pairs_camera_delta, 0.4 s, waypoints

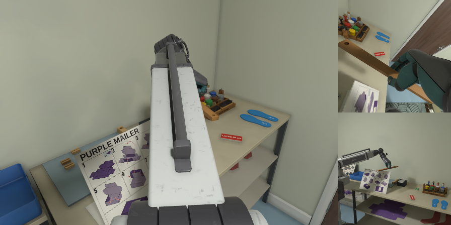R 87 -57 823, -4 83 56, 92 -19 34, 21, tips 16 30 121, 24 66 123, 6 66 122, -8 29 64, -17 31 56. Base. Camera 675, -2 -89 -46

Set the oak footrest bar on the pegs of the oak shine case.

position x=+0 y=+0 z=+0 rotation rx=-0.1 ry=+0.0 rz=+0.0 grip=-15 thumb thumb_x=+1 thumb_y=+15 thumb_z=-5 index index_x=-1 index_y=-8 index_z=-2 middle middle_x=+0 middle_y=-7 middle_z=-3 ring ring_x=+0 ring_y=+0 ring_z=-1 little little_x=+0 little_y=+0 little_z=+1 | base forward=+3 left=-125 turn_left=+0.1
